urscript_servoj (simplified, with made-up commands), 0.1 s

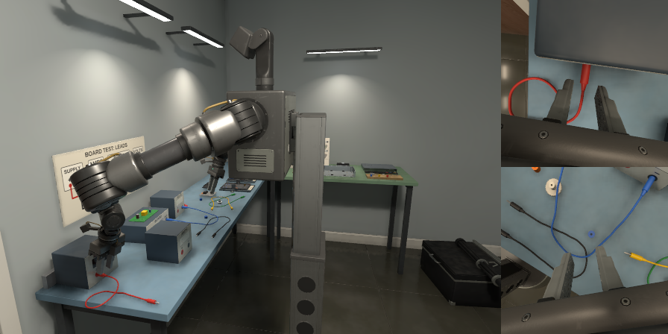R joints 87 72 -119 120 -41 -15 84, 414 -384 162, 24 24 -94, 70 -72 -1, 30. L joints 66 36 -96 88 -53 -29 126, 562 260 66, 29 -4 -96, -12 -99 0, 30. Torso joints 880. Base. Camera -152 1040 630, 23 -95 -22, -97 -24 -1
right: servoj([1.5100, 1.2527, -2.0753, 2.0909, -0.7214, -0.2591, 1.4730])
right: rq_move(185)
left: servoj([1.1440, 0.6343, -1.6775, 1.5318, -0.9334, -0.5138, 2.2003])
left: rq_move(186)
set_torso([0.880])
set_base([0.000, 0.000, 0.0000])

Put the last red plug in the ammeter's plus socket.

right: servoj([1.5105, 1.2519, -2.0751, 2.0902, -0.7223, -0.2585, 1.4738])
left: servoj([1.1719, 0.7211, -1.7067, 1.6665, -0.9017, -0.4631, 1.9668])
set_base([0.000, 0.000, -0.0001])
